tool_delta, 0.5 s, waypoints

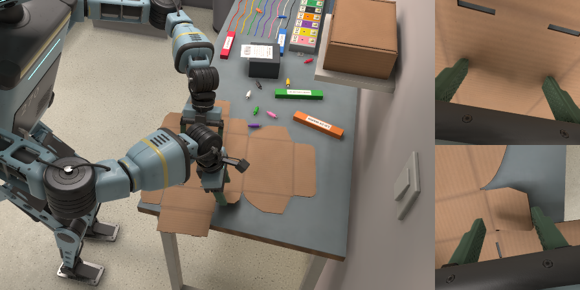R 21 910 637, 26 97 1, -13 5 -99, 62. L -47 943 833, -5 93 -37, 99 0 -14, 100. Base. Camera 1760, 0 75 66, 100 0 0

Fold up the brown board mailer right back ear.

R508455474507506500489 L507499516501501500501 B500500500
